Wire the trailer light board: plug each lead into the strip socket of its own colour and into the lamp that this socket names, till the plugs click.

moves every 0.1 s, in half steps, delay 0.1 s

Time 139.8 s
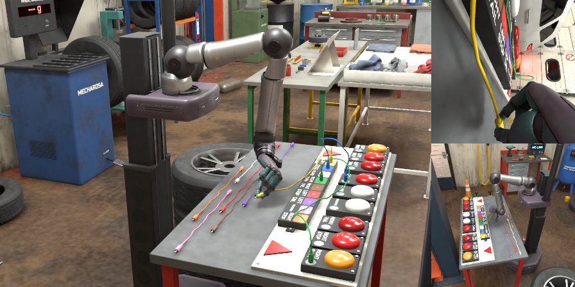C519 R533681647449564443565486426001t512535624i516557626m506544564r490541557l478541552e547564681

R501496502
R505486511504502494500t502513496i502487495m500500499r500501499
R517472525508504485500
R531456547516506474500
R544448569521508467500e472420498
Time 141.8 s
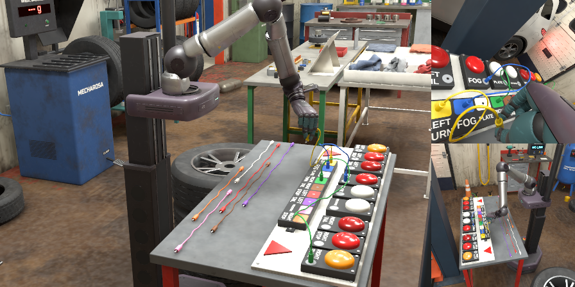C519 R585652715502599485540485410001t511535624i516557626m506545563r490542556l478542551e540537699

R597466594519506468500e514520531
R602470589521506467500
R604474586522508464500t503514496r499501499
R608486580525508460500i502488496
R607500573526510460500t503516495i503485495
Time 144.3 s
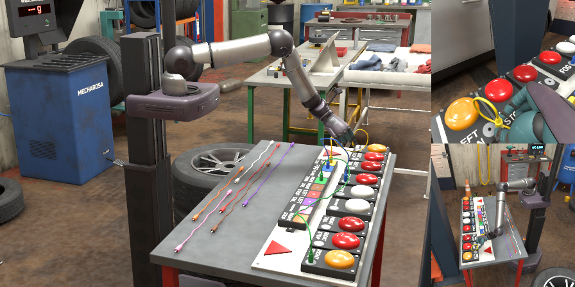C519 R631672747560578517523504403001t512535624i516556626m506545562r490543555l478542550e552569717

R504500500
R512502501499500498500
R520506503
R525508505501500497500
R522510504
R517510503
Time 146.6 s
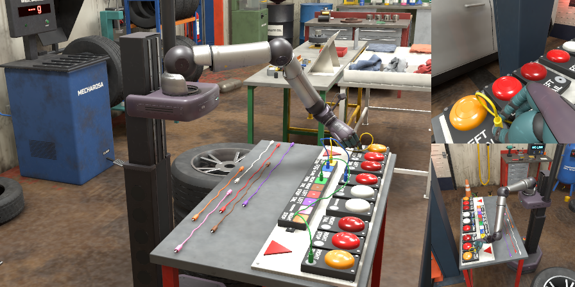C519 R637677748562577514523499403001t514535625i517556626m506545562r490543556l478542551e553578722

hold
R496504500t504525490i504476489m500500501r500500501
R496502500499500503500t502513495i502489495m500500504r500499502l500499501
R496498500t501499499i500505499m500499509r500498505l500499504
R496496500t501493500i499510500m500499506r500498508l501498505
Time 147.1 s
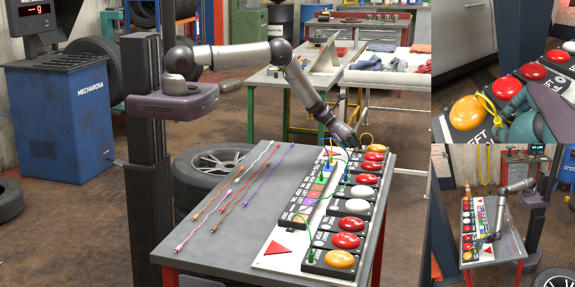C519 R637677748561578514523499403001t514534624i516556626m506545565r490542557l478541552e553578722

R496484500501500502500t501493500i499510499l501499504
R495466498t500494500i499508500m500500502r500499505
R496460497t500498500i499502500r500500502l500500502
Rm500500502
Rm500500502r500500501l500500502
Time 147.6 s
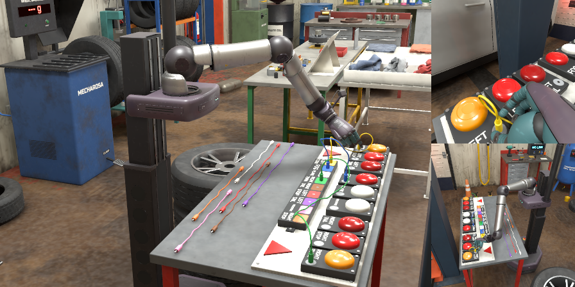C519 R636673748560578514523500403013t515527624i515567625m506544572r490540565l478540557e553574720

R497494499i500499500m500500502
Rm500500502
hold
R497498499t500505500i501495500l501499501
hold
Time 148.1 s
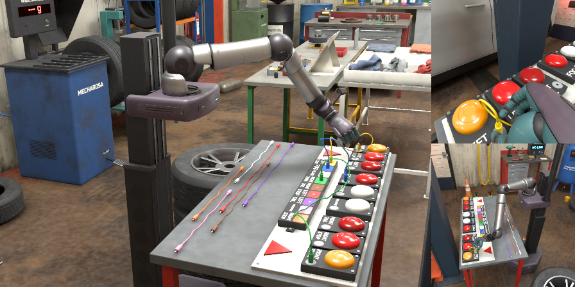C519 R636672748560578514523500403011t515528624i515565626m507543574r490540566l478539559e552573720

R500498500t500505500i501495500
Rt500504500i500495500
Rt500504500i500495500
Rt500504500i500495500
Rt500504500i501494500
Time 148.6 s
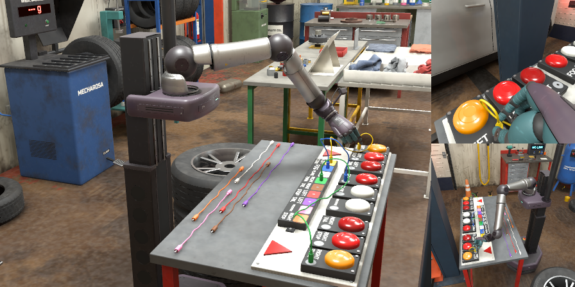C519 R637672748560578514523500403000t515535624i516557626m506544574r490540566l479539560e552574720

Rt500504500i501494500
Rt500501499i501497499
R495500498t500507498i501493497m500500499r500500499l500500499
R495504498t501512496i502488495m500500497r500500497l500500497
R494506501497500499500t501518494i502485493l501500497
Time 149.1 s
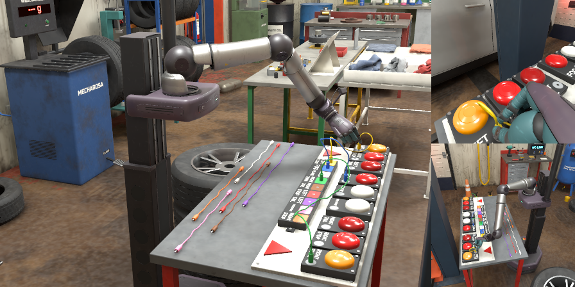C519 R636672748560578514523500403000t515535625i517552626m506544573r490540565l479539558e552574720

R494510501496500500500t501520494i502484494m500500497r500500497
R495514503496500500500t502521494m500500497r500500497l501501497
R496516502496500500500i503485494m500500497
R496520500496500500500t501522493m500500497r500500497l500500498
R496522500496500500500m500500497r500500497l500500498
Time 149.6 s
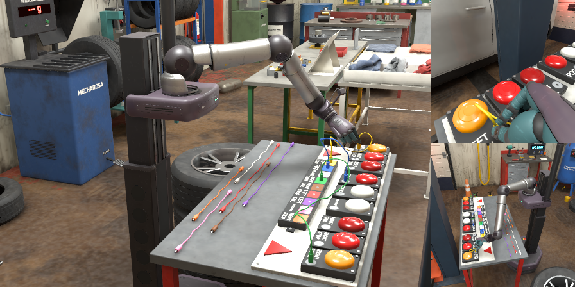C519 R636673749561578512523497403000t516535626i517550625m507544568r490540561l479540554e552575722

R496526500494500501500
R494528501t500522493m500500497r500501497l500501498
R494528501496500502500
Rt499516495i502488495m500501498l500501499
Rt498513496i501490496m500501500r500502500l500501501
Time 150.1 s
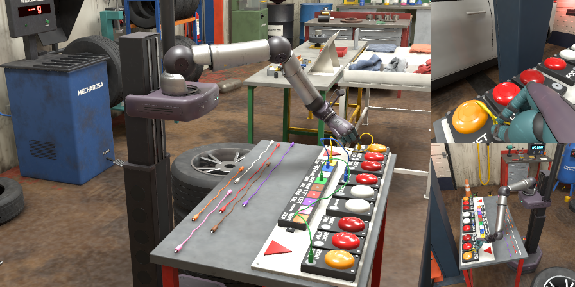C519 R636674748562578510522494403000t518537626i517553626m507544564r490541557l478541552e552577723

Rm500500502r500501501l500500502
hold
Rm500499503r500500502l501499502
R498512501t498510497i502490497
R497498499505500504500t497502498i500499499m500500504r500498503l501499502
R497492499507500505500t497494499i499508499m500500506r500498504l501498503
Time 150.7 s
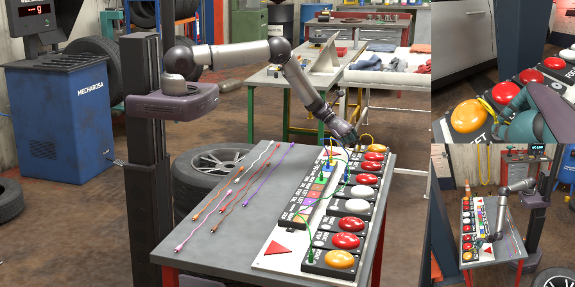C519 R636674748562578510523494403000t518537625i517554626m507543568r490541560l479540555e552576723

R499492498511500503500t497491499i498512499m500500506r500498504
R496492497510500502500t498490500i499512499m500500502r500500502l500500502
R496490497507500501500t499494500m500500502r500500502l500500501
R487486496t500498500i500502500l500500501
R471474492r500500502l500500501
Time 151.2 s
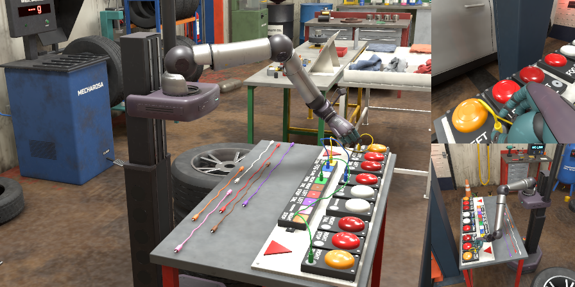C519 R636673748560578514523500403013t515527624i515567625m507543574r490540565l479538558e552574720

R449456488
R428434483i500499500l500501501
R410424481
R392424479
R381432478
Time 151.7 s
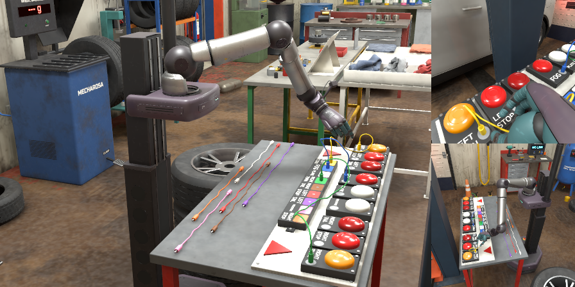C519 R622661746560578514523500403013t515527624i515566625m507543575r490540566l479539559e550558715

R373442480
R370452479
R369458481
R380462480
R397468483e478456487
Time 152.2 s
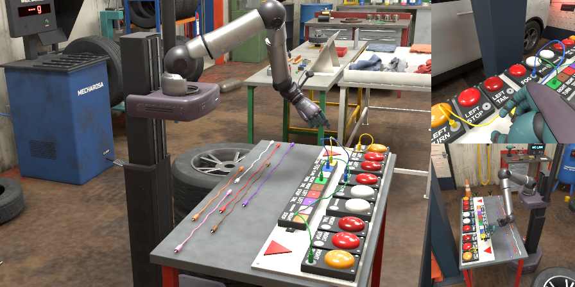C519 R597651742560578514523500403013t515527624i515566625m507543575r490540566l479539559e543542711

R424476487
hold
R479494497
hold
hold
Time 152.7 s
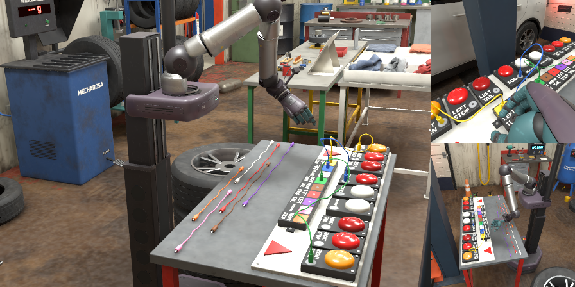C519 R588648740560579514523500403013t515527624i515566625m507543575r490540566l479539559e541538710

hold
R495498507505506504500
R490498516509512509500
R488498524516522514500
R488500529523528518500
R487504531526532520500
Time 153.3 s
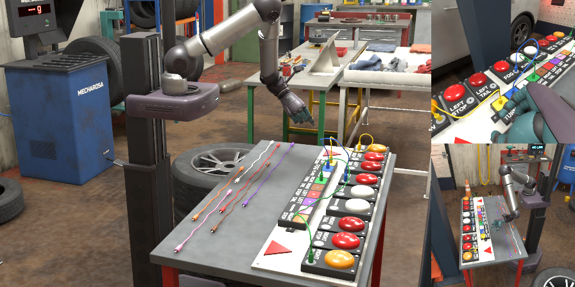C519 R586649743557581514513508401013t515527624i515566625m507543575r490540566l479539559e541538709

R489506535530534523500
R488508538530534523500
R487510540530534523500
R488512542528534524500
R489514544528534524500
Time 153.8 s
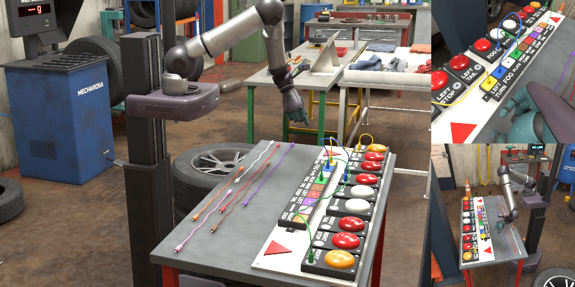C519 R584651751547586518487528405013t515527624i515566625m507543575r490540566l479539559e543542706

R489516544528534524500
R487518545530534523500
R487520545530534523500
R488520547530534523500
R489522548528534524500
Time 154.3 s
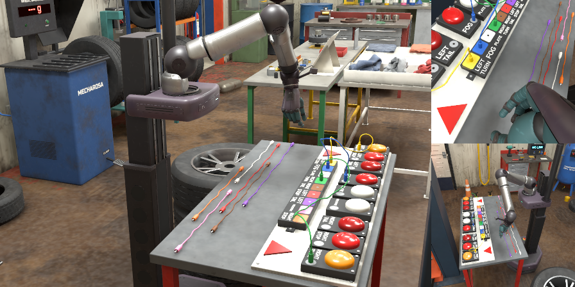C519 R582655761538589526459541418013t515527624i515566625m507543575r490540566l479539559e547549703

R489524548528534524500
R489526548528534524500
R488528547530536523500
R490528546530536523500
R489528544530536523500
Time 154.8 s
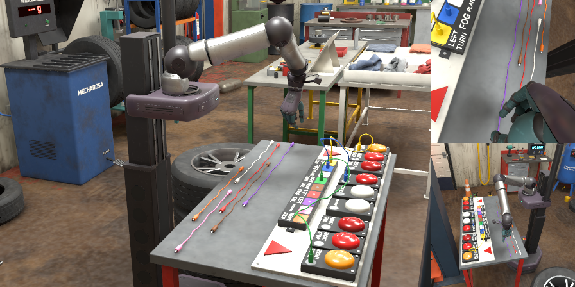C519 R580660771531589535435546440013t515527624i515566625m507543575r490540566l479539559e550560701

R491528543530534523500
R490528541530534523500
R490530541530534523500
R490530539530534523500
R491530536530534523500
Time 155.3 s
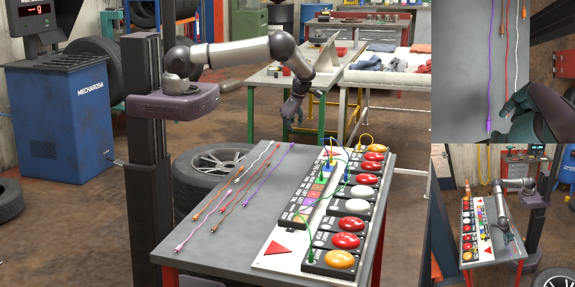C519 R578666780526585545416543467013t515527624i515566625m507543575r490540566l479539559e552572697

R490530534528534524500
R490530530528534524500
R492530529529536521500
R492530524529536521500
R495530521530536523500
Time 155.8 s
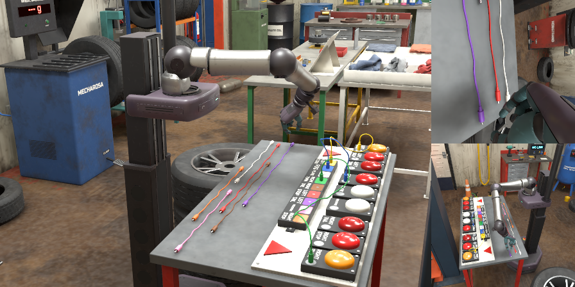C519 R577673787525580555405532497013t515527624i515566625m507543575r490540566l479539559e552585691

R495528516530534523500
R495528512527532522500
R494526510523528518500
R494524505518522513500
hold
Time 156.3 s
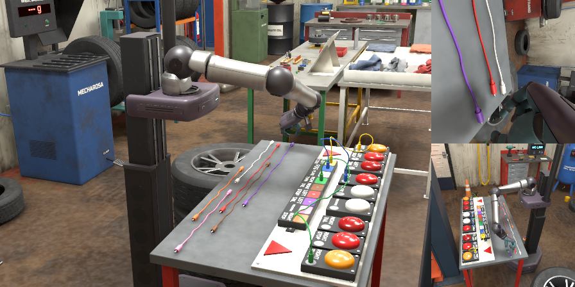C519 R576678790527573563404517522013t515527624i515566625m507543575r490540566l479539559e549598685

R497508499506506504500
hold
R497500499
hold
hold
R497502499505502506500
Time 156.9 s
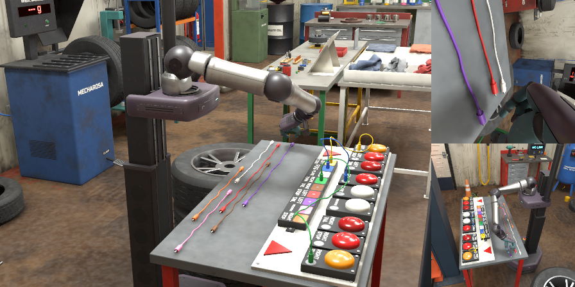C519 R576679790527572564404515525013t515527624i515566625m507543575r490540566l479539559e548601684

R499506498511506512500
R500514496517510520500
R499518494522514525500e473574487
R499524494523516528500e468584490
R499530494523516528500
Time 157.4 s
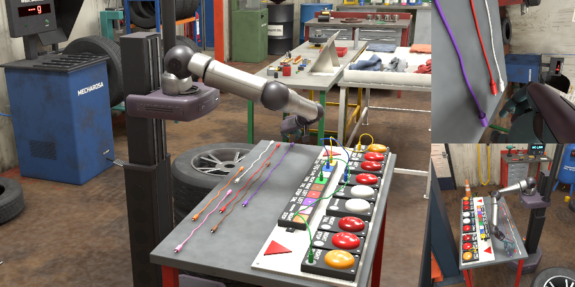C519 R576682790522568570405499532013t515527624i515566625m507543575r490540566l479539559e544611681

R500532496518512522500
R498532496512508514500e484542508
R497526499e495520512
R497520499e498510510
Re501504506
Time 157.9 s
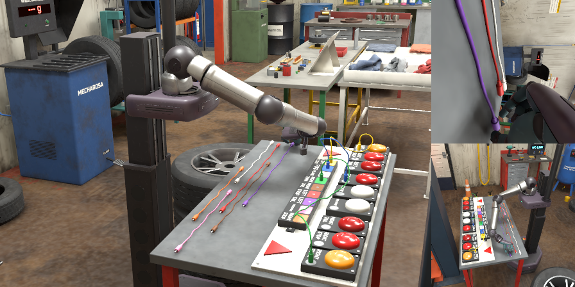C519 R576688790520564574408486536012t514528624i515566625m507543575r490540566l479539559e541620682

Rt501500500
R497504499500500500500
R498502501
Rt505499501
hold
R498504501t504504500i500496500
R497510499t503504500e505498509
R496514500t503504500i500496500e505498509
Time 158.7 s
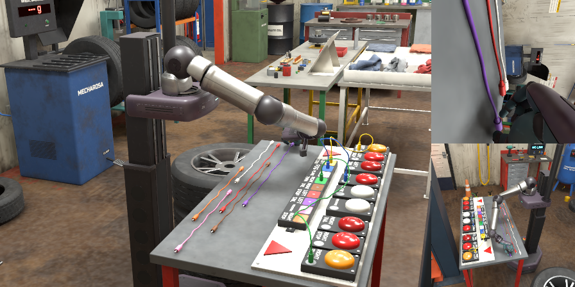C519 R577688790520564574408486537009t512530624i515564625m507543575r490540566l479539559e541620683

Rt504504500i500496500
Rt505504501i500496500
Ri501495500
Rt506505500i501494500
Rt506507500i501494500
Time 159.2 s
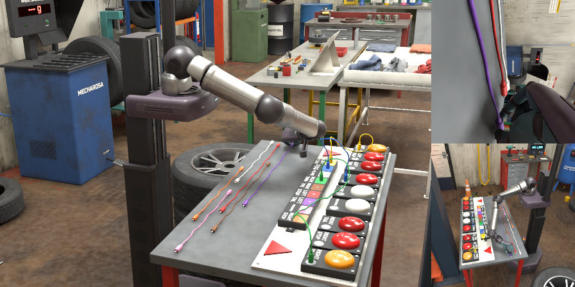C519 R576689790520563575408486537004t510533624i515561626m507543575r490540566l479539559e541620683

R498504501i501493499
R498496501t505506498i501492497m500500499
R496484502t506515495i503482493m500500497r500501498l500500498e495504496
R496468502t507524490i505474488r500500497e492506488
R496458500t505523491i504478490m500500497l501500497e490508485
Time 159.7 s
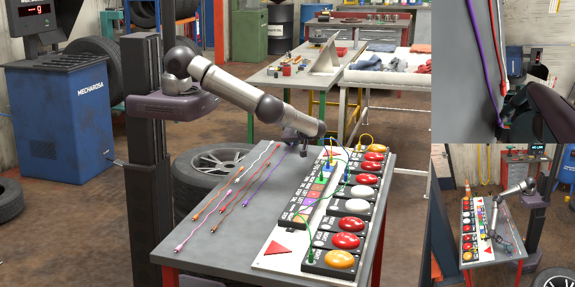C519 R576688790520564574408486536000t512535624i516557626m507544573r490540565l479539558e541620682

R498458496t504516495i503486495m500500497r500500497e492504484
R499468498t503512496i501489496m500500497r500500497l501501498e495502489
R499480498t504512496m500500497r500500497l500500498
Rm500500497r500500497l500500498
Rm500500497l500500498
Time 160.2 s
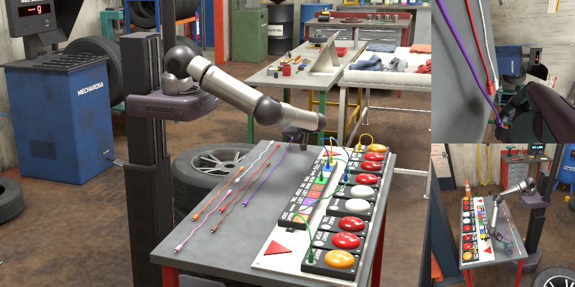C519 R577682790520564574408486537000t511535624i516557626m507544568r491540560l479540555e540620680

R497498499m500500497r499501497l500501498
hold
Rm500500497l500501498
hold
Rm500501498r500501499l500501499
R497500499
hold
Rr500502499
hold
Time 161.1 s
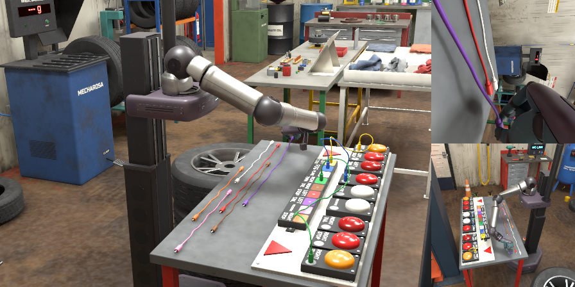C519 R576682790520564574408486537001t511535624i516557626m507545563r490543556l478542551e540621680

hold
R499488494495494496500
R502478486493488490500
R503468476485478483500
R504466469481472476500
R507462461477468473500
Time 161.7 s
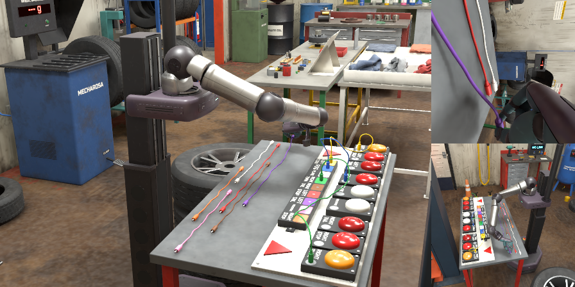C519 R577678787518567572404495528001t511535624i516557626m507545563r490543556l478542551e543614680

R509462455477466472500
R509460448475464472500
R508460442475464472500
R510458436475464472500
R512456431474466471500
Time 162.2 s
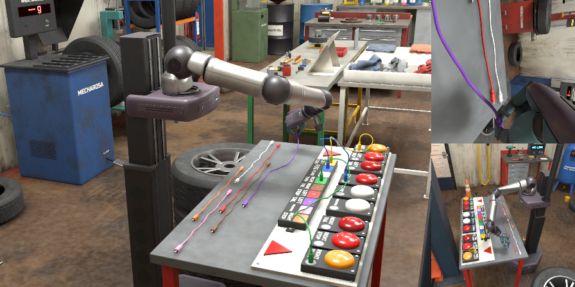C519 R579671776515575564401517503001t511535624i516557626m507545563r490543556l478542551e547599679

R514456426474466471500
R515456423474466471500
R515458420475464472500
R516458418475464472500t502513496
R517458415475464472500
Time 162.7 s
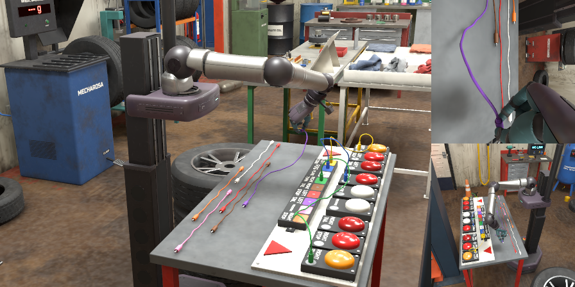C519 R583663761517582554409534476001t511535624i516557626m507545563r490543556l478542551e547583676

R519458414475464472500
R521458413474466471500
R522460410474466471500
R523462412474466471500
R525462413475464472500
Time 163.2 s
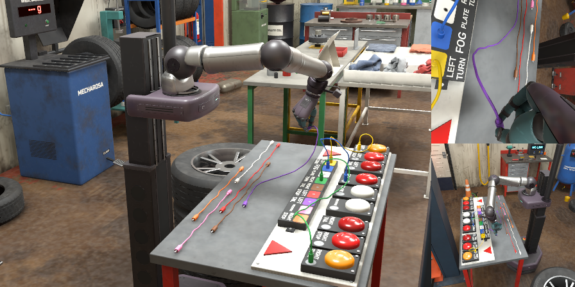C519 R588655743522587544427544449000t510536624i516557626m507545563r490543556l478542551e544569671

R526464415475464472500
R527466417475464472500
R528468418474466471500
R530472422474466471500
R531476424474466471500
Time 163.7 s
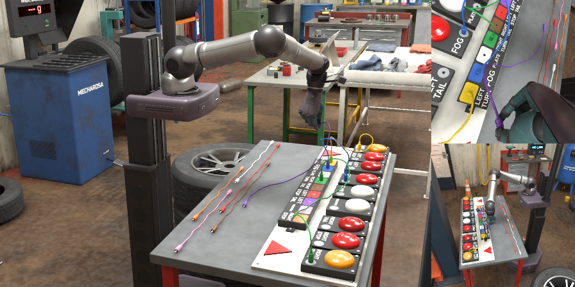C519 R594649726530589535451545425000t510536624i516557626m507545563r490543556l478542551e539558667

R531480428475464472500
R533486432477464472500
R532492434477464472500
R530500440476466470500
R530508444474466471500
